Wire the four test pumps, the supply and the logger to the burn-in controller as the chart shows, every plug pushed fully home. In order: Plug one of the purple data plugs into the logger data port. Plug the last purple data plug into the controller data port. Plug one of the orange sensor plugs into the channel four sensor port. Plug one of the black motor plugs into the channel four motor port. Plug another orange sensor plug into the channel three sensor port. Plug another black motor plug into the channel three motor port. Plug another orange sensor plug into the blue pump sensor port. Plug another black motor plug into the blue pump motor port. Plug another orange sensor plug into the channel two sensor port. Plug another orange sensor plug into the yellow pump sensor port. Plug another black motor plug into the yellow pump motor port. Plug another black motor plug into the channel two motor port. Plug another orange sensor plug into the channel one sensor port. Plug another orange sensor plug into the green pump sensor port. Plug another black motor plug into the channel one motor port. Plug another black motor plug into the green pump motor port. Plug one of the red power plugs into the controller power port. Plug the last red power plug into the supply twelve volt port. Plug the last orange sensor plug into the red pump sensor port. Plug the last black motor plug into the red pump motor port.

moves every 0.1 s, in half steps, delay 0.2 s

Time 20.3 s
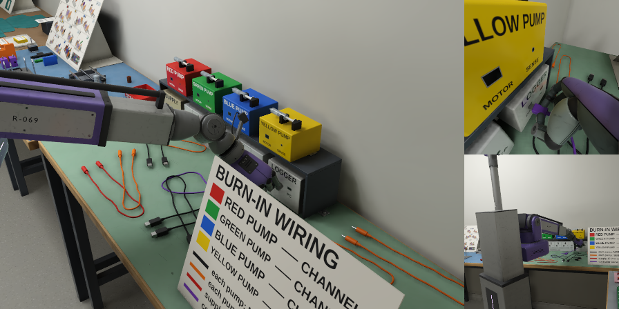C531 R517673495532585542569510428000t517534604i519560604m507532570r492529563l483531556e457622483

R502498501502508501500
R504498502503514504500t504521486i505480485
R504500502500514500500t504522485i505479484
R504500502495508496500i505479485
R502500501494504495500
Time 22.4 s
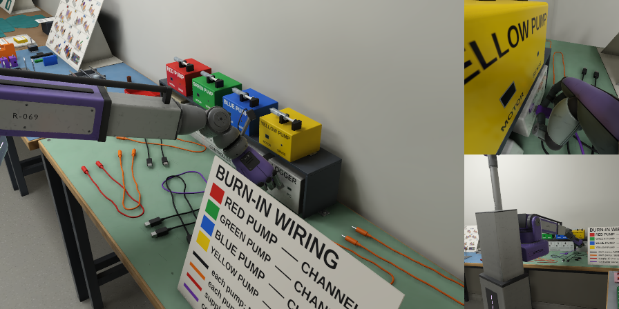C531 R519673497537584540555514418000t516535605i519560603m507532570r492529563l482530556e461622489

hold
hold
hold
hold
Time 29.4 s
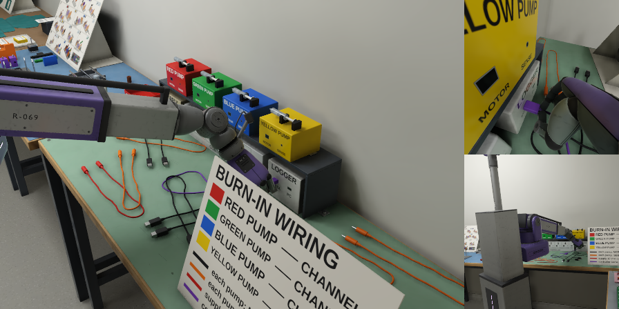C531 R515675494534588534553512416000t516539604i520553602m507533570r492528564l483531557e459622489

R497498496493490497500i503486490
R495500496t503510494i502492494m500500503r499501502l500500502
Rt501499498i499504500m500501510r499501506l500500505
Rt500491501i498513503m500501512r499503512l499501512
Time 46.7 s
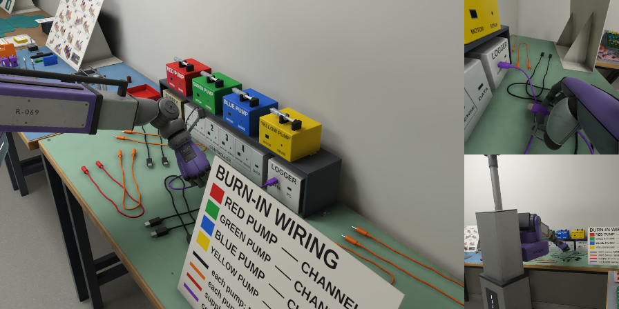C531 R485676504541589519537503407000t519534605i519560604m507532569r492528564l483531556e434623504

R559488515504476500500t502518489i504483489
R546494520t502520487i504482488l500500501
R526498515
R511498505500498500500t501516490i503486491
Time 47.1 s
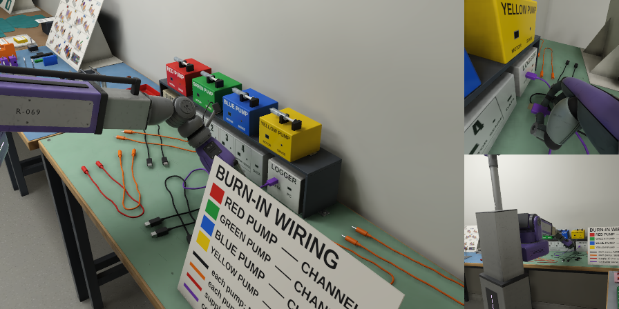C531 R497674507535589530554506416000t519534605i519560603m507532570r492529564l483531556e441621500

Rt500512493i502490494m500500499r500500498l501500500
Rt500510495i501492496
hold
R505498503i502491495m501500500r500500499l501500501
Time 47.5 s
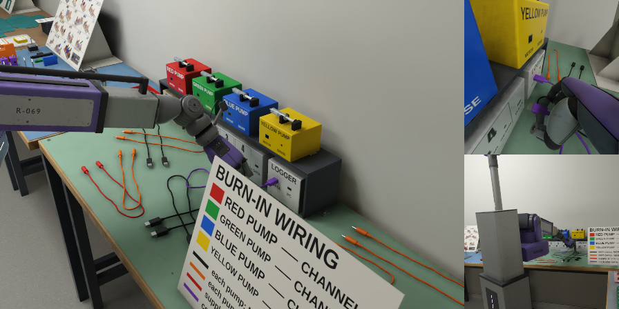C531 R500673509535589530556506417000t519534605i519560603m507532569r492529564l483531556e444621502

R519498511499500502500
R525498517
R521498512
R510500507502502501500
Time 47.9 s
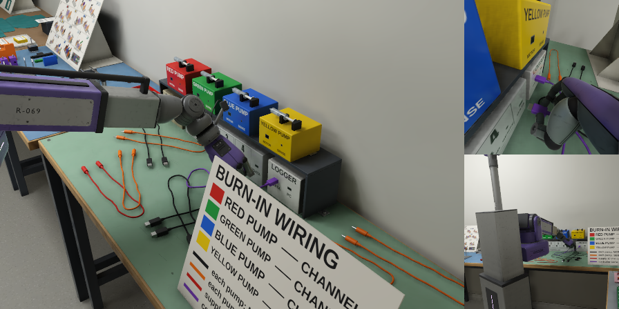C531 R502673510535589530556506417000t518534605i519560604m508532569r492528563l483531556e446621503

R505500503505504503500
R504500502505504504500t502511494i502490494m499500501
Rt502513493i502488493
R502500501502502501500t503515492i502486492
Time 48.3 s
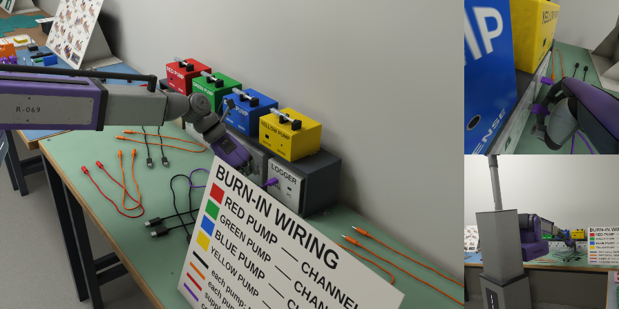C531 R505674512534589531555508417000t517534605i519560604m508532569r492528564l483531556e449621505

Rt503517490i502485490
Rt503519489i503483489
Rt504522486i503481486
R502500501504502502500t505523484i504480485
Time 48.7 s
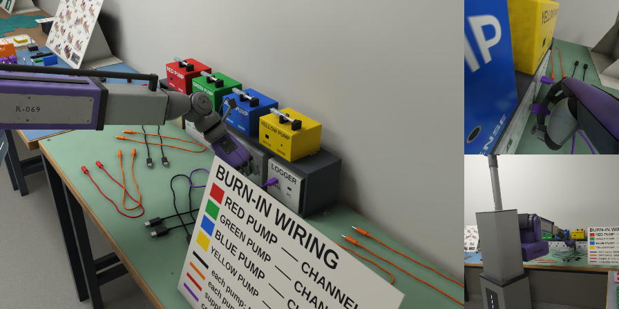C531 R505673512533589531553510416000t517534605i520560603m507532570r492528564l483531556e450621505

R504500502505504503500t505524484
R504500500500506500500
R504500500493506497500
hold
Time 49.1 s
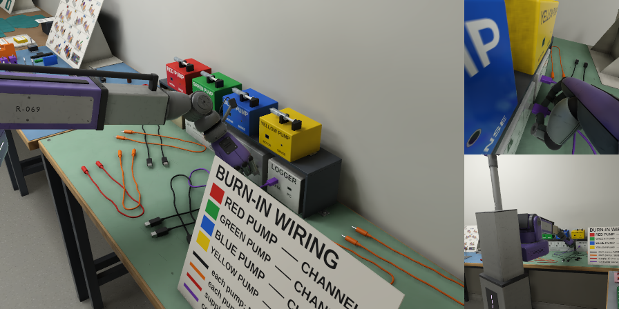C531 R505673512533589533552512415000t518534605i519559603m507532570r492528564l483531556e451621505

hold
hold
R506500501502494501500t505529477i506476479
R508500502504490500500t505530476i507475478
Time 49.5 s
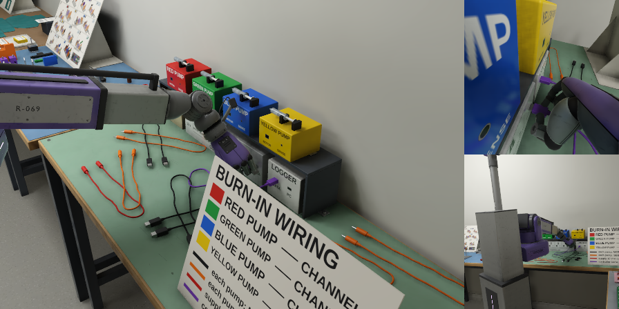C531 R505673512535589529550508414000t518534605i519559603m507532570r492528564l483531556e450621507

R510500503505492498500t505531475i507475477
R511500505
R513502506502502496500
R514502509500506496500
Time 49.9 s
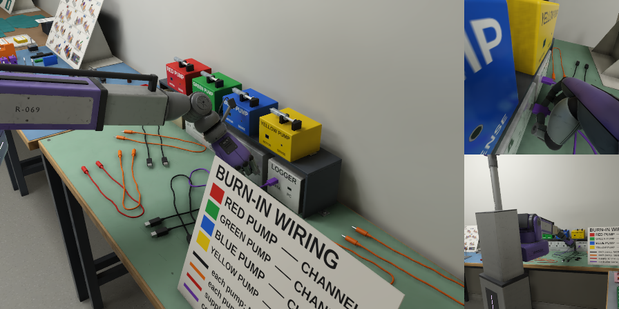C531 R505673512535588532554510416000t517535605i519560603m507532570r492528564l483531556e450621505

R514504509502506496500
R516504508505506498500
R516504508510508503500
R516504508513508504500
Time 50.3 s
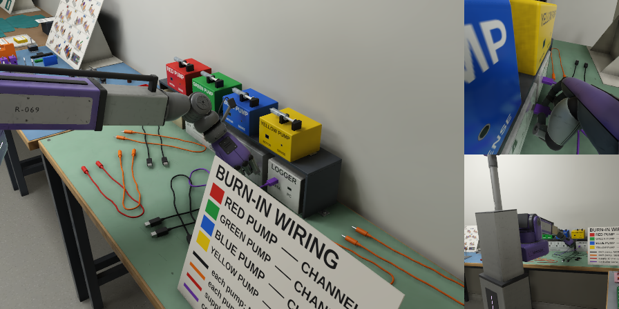C531 R506673513538587532551509415000t515536604i519561603m507532570r492528564l483531556e450622506

R518504509
R518504509502502501500t508529476i507473476
hold
hold
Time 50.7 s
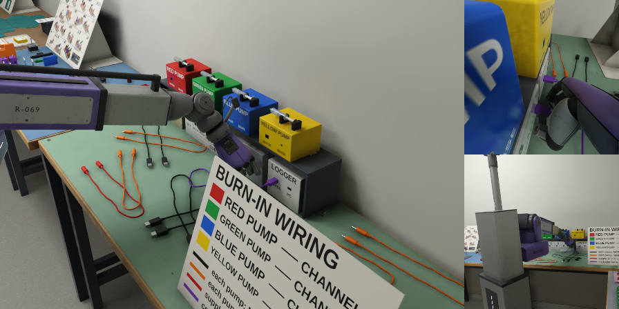C531 R507673514538585536548516413000t514536604i519561603m507532570r492528564l483531556e452622506

hold
R504500500495490497500
R497498496489482495500t506523484i505478483l500500501
R497498496t502509495i502491495r500500499
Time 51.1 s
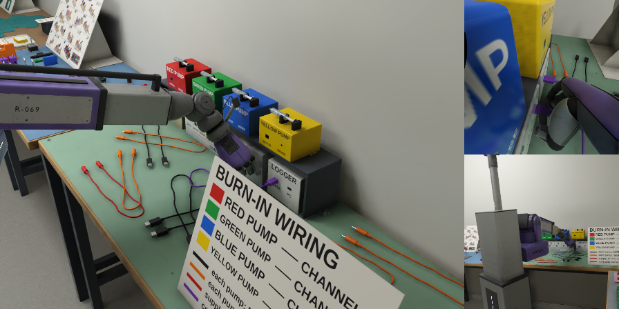C531 R507673514539585536548515413000t513536604i519561603m507532570r492528564l483531556e452622506

R499498497496494500500t499500500i500501500r501500500l501500500
Rt498499499r499500500l501500500
Ri499500500r499500500
Rt500499500i499500500
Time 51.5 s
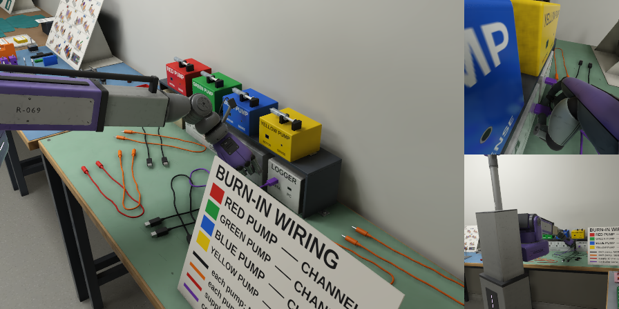C531 R507673514537586535554510417000t514535604i519563604m507532570r493528564l483531556e450622505

Rt500497500i500502500
Rt500493500i499505501m500500504r500500503l500499504
Rt502493500i499506501m500501507r500499505l500500509
Rt503497500i499503501m500502509r500502508l500500507
Rt503500500i500499500m500503509r500501506l500502509
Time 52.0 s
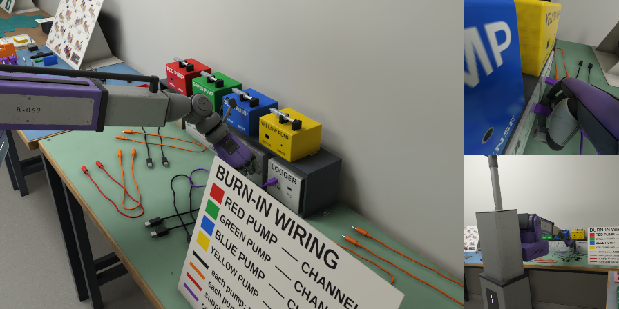C531 R507673514537586535555510417005t514529604i518567605m507532572r492528566l483530558e450622505

Ri500498500m500501504
Rm500501503r499501503l500501505
Rt501500500m500501503r499501502
Rr499501502l500501502
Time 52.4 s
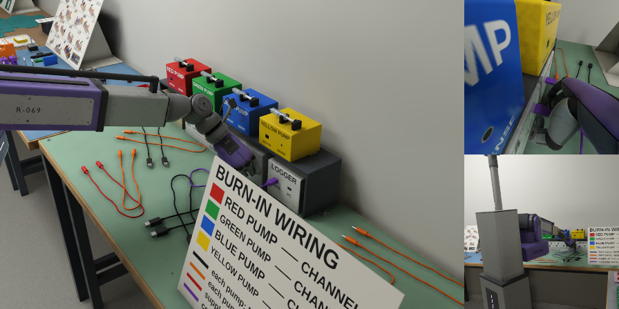C531 R507673514537586535555510417008t517528604i518568605m507535581r492529574l482531567e450622505

Rm499501503r500501502l500501502
R493488492500498500500m499501503l500501502
R480472482498496499500
R473462469496490500500
R474466457490478502500
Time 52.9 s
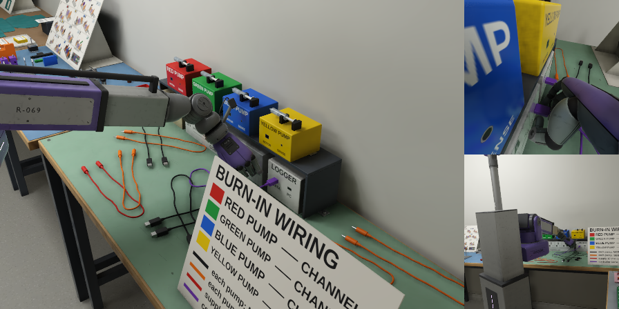C531 R506672513537586535555510417009t518528604i518567605m506536586r491531578l482532570e448620503

R487476454486468502500t500501500
R499488455484464501500
R506498461482464500500i500498499
R509504462482464500500i500499500
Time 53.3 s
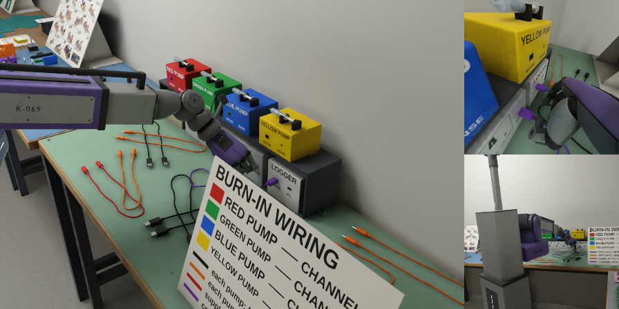C531 R502667507532589534565506425009t518528604i518567605m506536586r491531578l482532570e445616496

R510504465482464500500t500501499i500499499
R511504468480464499500t500501500i500499500
R511504468481464498500
R509504467481464498500
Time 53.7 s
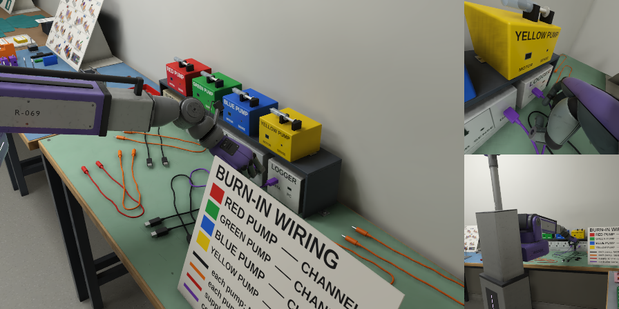C531 R504668499522593529584497446007t518529604i518566605m506536586r491531578l482532570e446616485

R510504465483466499500
R509502467482466500500
R509502467480464499500
R508500469479464499500
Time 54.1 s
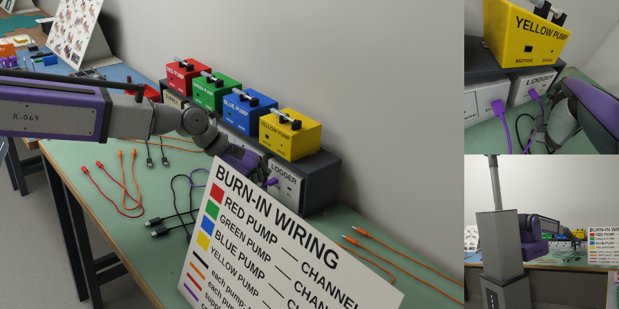C531 R506669493518596522593491466006t518530604i518566605m506536586r491531578l482532570e447617479

R508500469479464497500
R508500469481466498500
R510500469481466498500
R509500471480464499500
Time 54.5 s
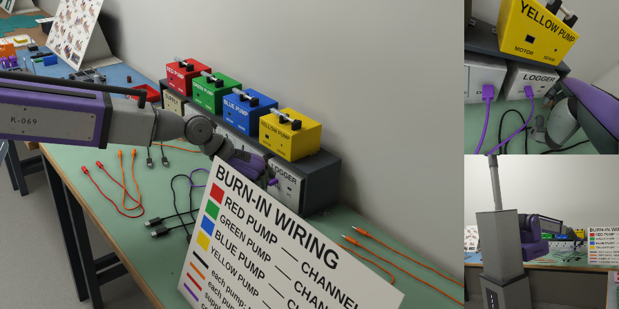C531 R507669487514598513599487491006t518530604i518566605m506536586r491531578l482532570e450617472

R511500472479464499500
R513500473479464499500
R515498474481464498500
R517496475481464498500
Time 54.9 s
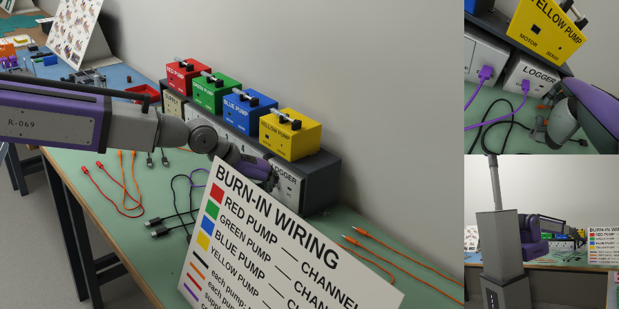C531 R510670481513599503598487517006t518530604i518566605m506536586r491531578l482532570e453617465

R518494476481464498500
R520494476480464499500
R520494476480464499500
R521496475481464498500
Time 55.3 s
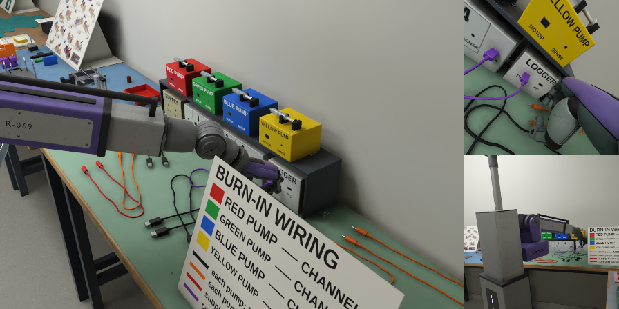C531 R513669476515599493590489542006t518530604i518566605m506536586r491531578l482532570e458616460

R520498476484464497500
R521502479484466497500
R518510482486470498500
R513518486490478497500
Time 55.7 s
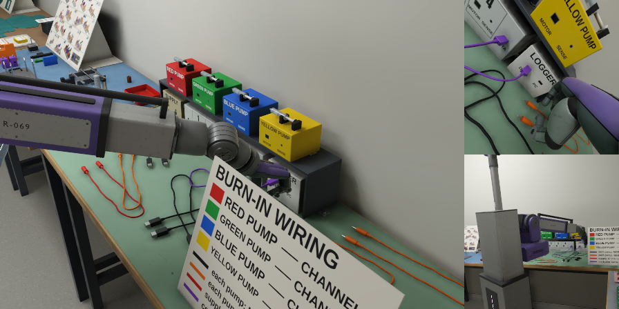C531 R518669471519597484577495563006t518530604i518566605m506536586r491531578l482532570e465615455

R507518490495488497500
hold
hold
R498498499500500500500
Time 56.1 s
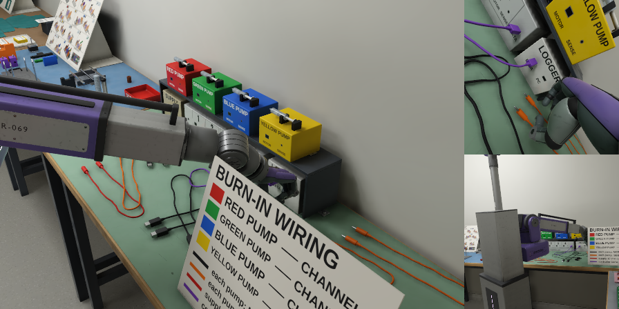C531 R521672468524595481566499575006t518530604i518566605m506536586r491531578l482532570e469617452

hold
R501502498
R504520495500504500500
R508542493499506502500
R511556492499506502500
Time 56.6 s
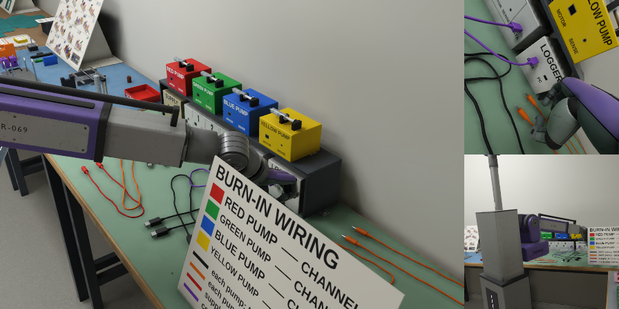C531 R521673468524595480566499575006t518530604i518566605m506536586r491531578l482532570e469617452

R509560491500506500500
R505552494
R499538497
R498518499
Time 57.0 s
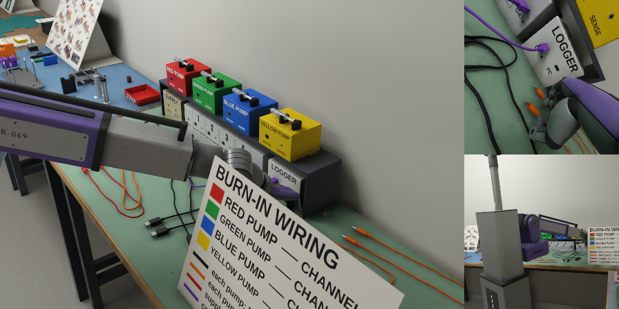C531 R523684466522595479569500572006t518530604i518566605m506536586r491531578l482532570e472626452

Ri500501501
Rt500503500i500497501
Rt500505500i500496500
R498508499
hold
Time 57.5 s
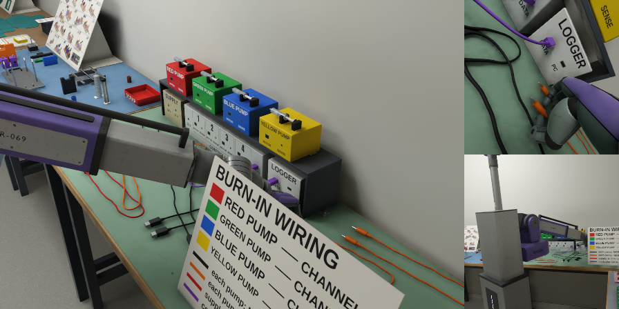C531 R523687466523595479569499572006t518530604i518566604m506536586r491531578l482532570e472630452

Ri500496500
hold
Rt500503499
hold
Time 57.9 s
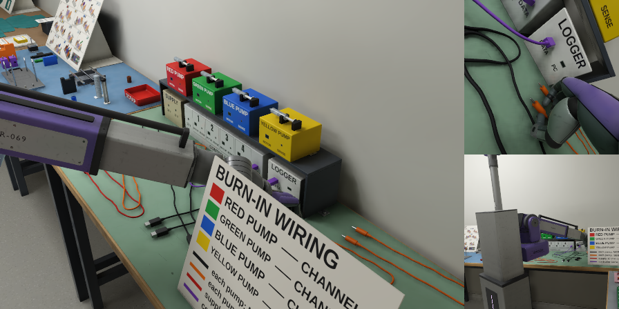C531 R523687466523595479569499572002t517533604i518565604m506536586r491531578l482532570e472630452

Rt500503500
hold
Rt501502500
Rt501502499
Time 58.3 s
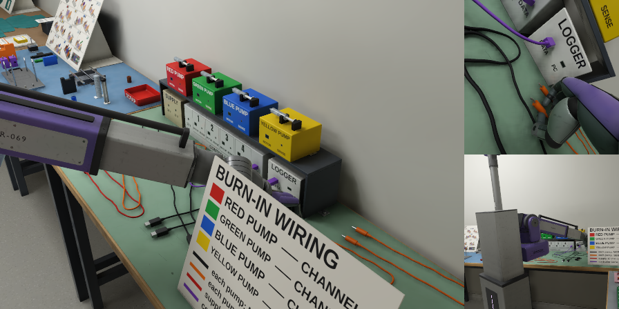C531 R523687466523595479569499572000t517535604i518564604m506536586r491531578l482532570e472630452

Rt500503499i500496500
Rt500502500i500501501
hold
Rt501502500
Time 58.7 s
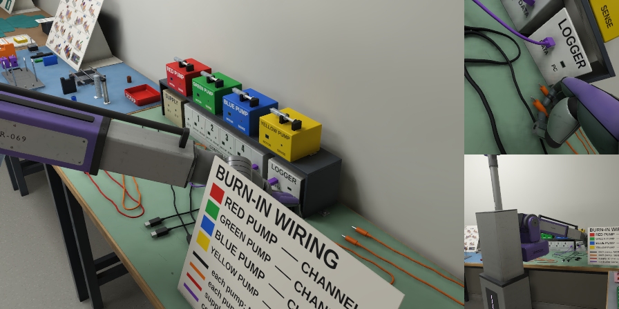C531 R523687466523595479569499572000t517537604i518564604m506536586r491531578l482532570e472630452

hold
Ri500501501
Rt500499499i500499501r500500499
Rt501502497i501495499m500499497r500499496l501499498
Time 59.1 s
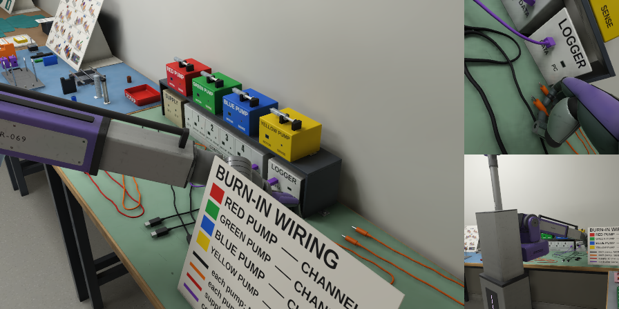C531 R523687466523595479569499572000t517538604i518565604m506536586r491531578l482532570e472630452

Rt501506496i501492498m501498496l502499496
Ri501492497m501498496r500499496
Rt501506497m500498496r500499496l502500496
Ri501494498m500498496r500499496l501499496
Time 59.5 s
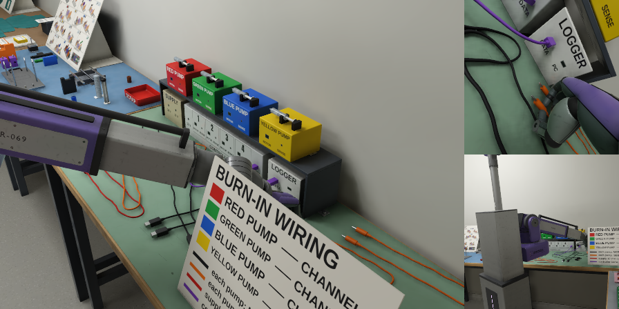C531 R523687466523595479569499572000t517539602i519562603m507535583r492530575l483531567e472630452

Rm500499496r500499496l501499496
Rt501506497m500499496r500499496l501499496
Rm500499496r500499496l501500496
Ri501494498m500499496r500499496
Rm500499496r500499496l500500498
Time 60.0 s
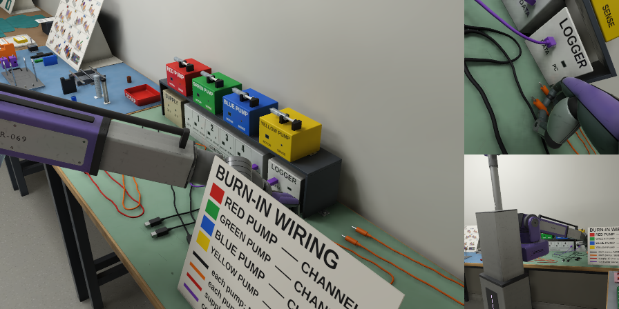C531 R523687466522595479569499572000t517540602i519562602m507533578r492529571l483530561e472630452

hold
Rm500500497r500500497l500501499
R496502500
R489484504497500501500
R481464513497502501500i501493498m500501498r500501498
R462442528500506500500t501505497i501495498
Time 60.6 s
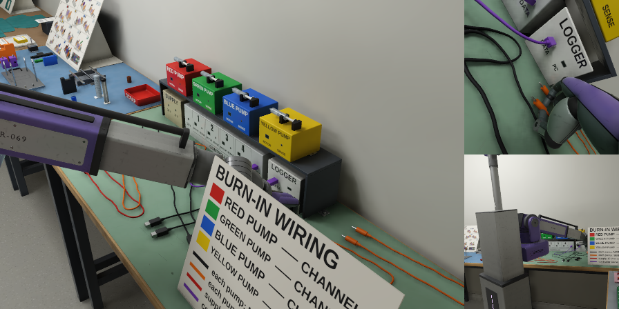C531 R523687466522595479569499572000t517540602i519562602m507532572r492528565l483531557e472630452

R445434545500510500500t501503499i500498500r500501498
R432438558500510500500t501502499m500500501
R428448567500510500500t501503498
R426464576500510500500t501504497i501496498
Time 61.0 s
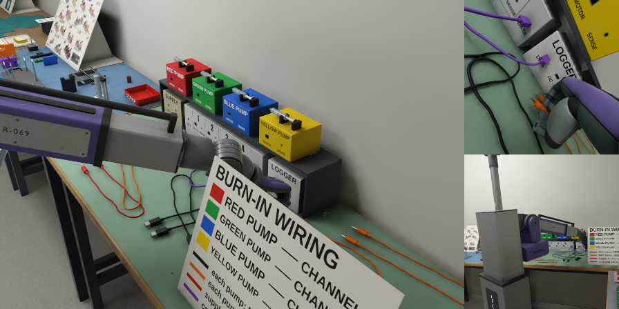C531 R517678472521595478572500570000t517540603i519561603m507533570r492529564l483531557e465622457

R428478581500510500500t501505497i501495498
R432490587500508500500t500506497i501494497m500500499
R433498590500508500500t501507496i501494497
R435504591502508501500i501494497
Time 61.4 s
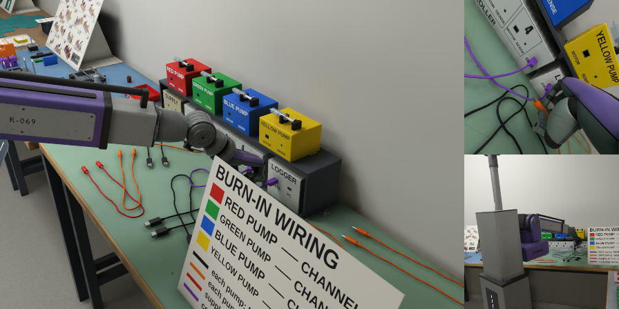C531 R500670488520595475577500564000t518539603i519561603m507532571r492529564l483531557e447614474

R435508591502508501500t501508496i501493497
R436510591502508501500
R437512590502508501500
R435516589502508501500
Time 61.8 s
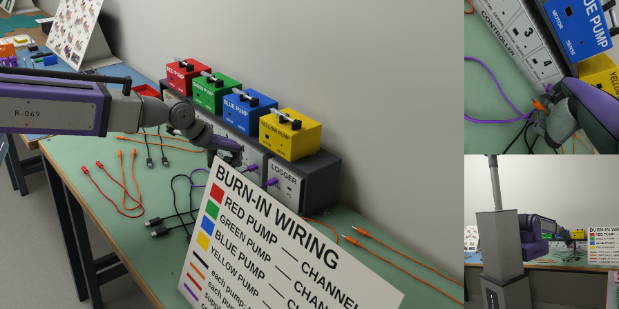C531 R489671505519595475580500560000t517539603i519560603m507532570r492529564l483531557e438615486

R435520589502508501500
R435524589500508500500
R438530588500510500500
R442538581502508501500
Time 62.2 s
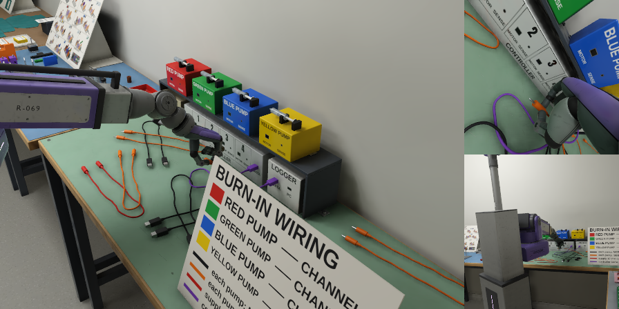C531 R476674523517595474583500555000t517540604i519560603m507532570r492529564l483531557e428618502

R451544570502508501500t502509495
R466544548
R480540528t501507496i501495497
R491522509t500502499i500498499r500500499
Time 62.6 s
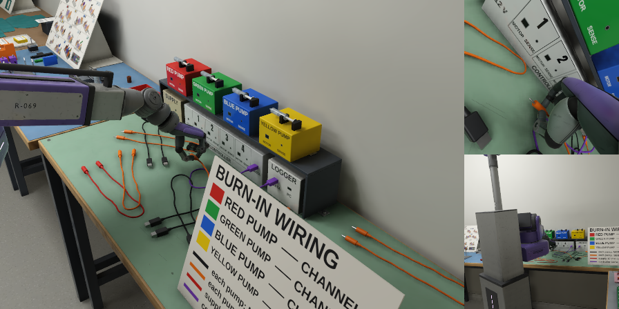C531 R465682539516595473587500550000t517540604i519560603m507532570r492529564l483531557e419624518

R496508503t500499500i500501500r500500499
Rr499500500
Rt501499500r499500500
Rt501499500i500501500r500500499
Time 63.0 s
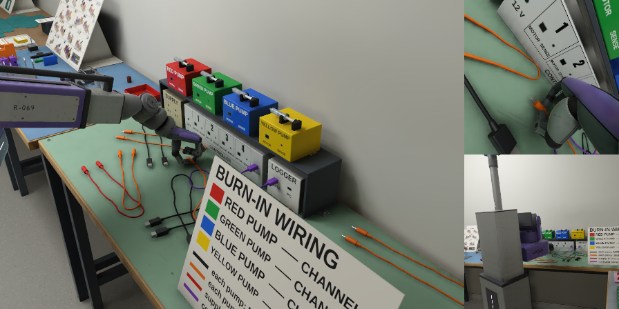C531 R462687543516595473587500549000t516539604i519562603m507532570r493529564l483531557e417629522

Rt500496501i499503501r500500499
Rt500495500i499505501
Ri499505502
R502500496i499505502
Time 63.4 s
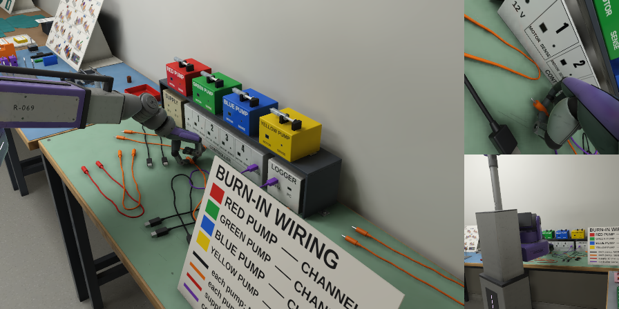C531 R462687543515595473587500549000t517536604i518562603m507532570r492529565l483531557e417629522

R502500496502500501500t500500501
R502500496506500505500t500501500i499504502
R502500496514500509500i499504502
R502500496524500514500
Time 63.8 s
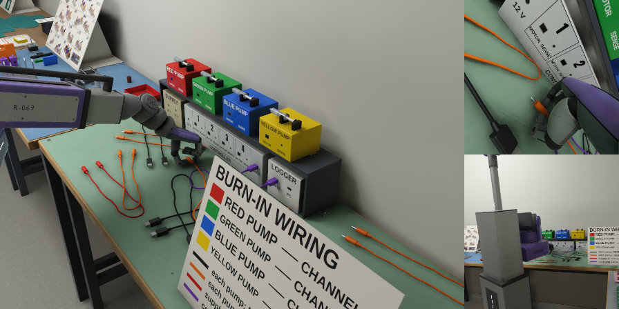C531 R462687543515595473587500550000t517533604i518564603m507532570r492529565l483531557e417629521

R502502496532500517500i499504503
R502502496533500520500
R502502496534500521500i499504502
R502502496534500521500i499504502
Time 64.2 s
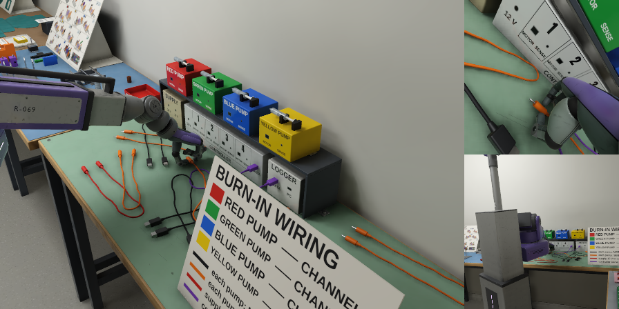C531 R462687543507599487587500550000t517534604i518566604m507532570r492529565l483531557e420628516

R502502496534500521500
R502500496536500522500
R502500496537500520500t500497500m500500505r500500503l500500502
R501500498535500519500i499503502m500501510r500499505l500500508
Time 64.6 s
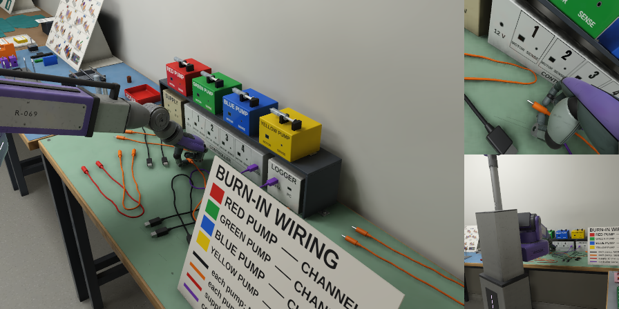C531 R461687544494599510587501550001t517534604i518567604m507532570r492529565l483531557e425628507

R501500498532500517500t500497500i499503502m500502511r499501509l500500505
R501500498526500515500t500498500m499503509l500501508
R501500498519500511500i499503502m500501503l499501505
R503500499511500505500m500501503r500501503l500500502
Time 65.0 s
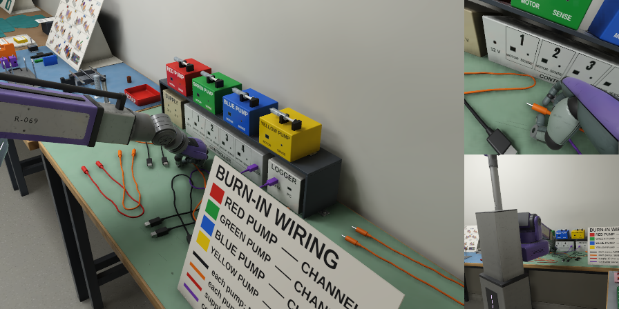C531 R461687545480592535587500550005t517531604i518568605m507534580r492529572l483531563e430632497

Rm500501503r500501503l500501502
Ri499502502r500501503l500501504
Rm499501503r500501502
Rt501500500l500500503
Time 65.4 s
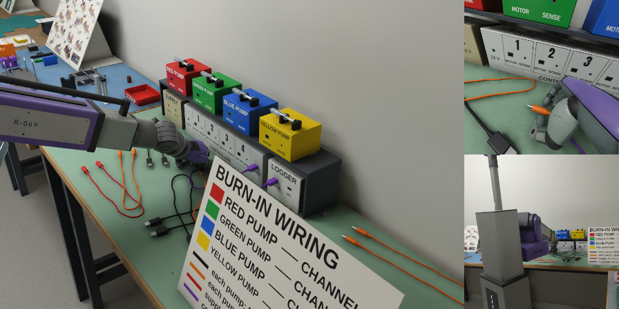C531 R461687545477588541587500550006t517530604i517568605m507535584r491530576l482532566e431633495

R501504498
R501508498499496502500m500501501
R503510499499494502500t500503501i500497500
R501510498t500504500i501495499
hold
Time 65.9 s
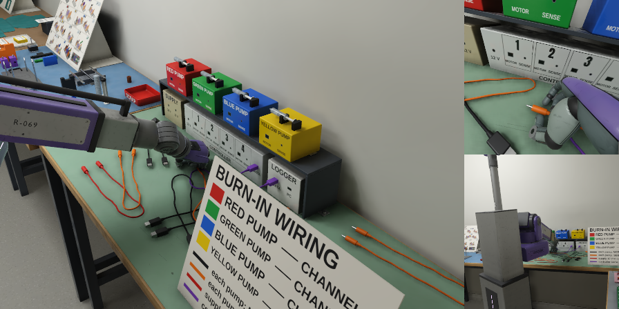C531 R461687545476588540586500551006t518530604i518567605m506536587r491531578l482532570e432634495

Ri500496500
Ri500496500
Rt499502501
Rt499503501i500496501
